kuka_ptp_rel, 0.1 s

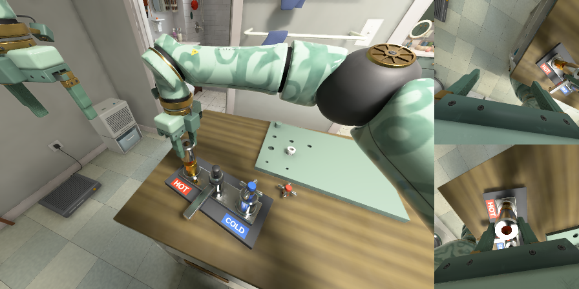R joints 118 -10 -96 69 -106 107 -21, 465 116 156, 0 -1 -100, 90 -43 1, 47. L joints 150 64 -115 103 164 -134 87, 436 369 272, 0 0 -100, 0 -100 0, 110. Torso joints 261. Base. Camera 181 7 440, 73 6 -69, 8 -100 0

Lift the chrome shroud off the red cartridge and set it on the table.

R: PTP_REL {A1 0.84, A2 0.26, A3 0.23, A4 -0.26, A5 0.38, A6 0.75, A7 -0.30}
R: GRIP(36.7)
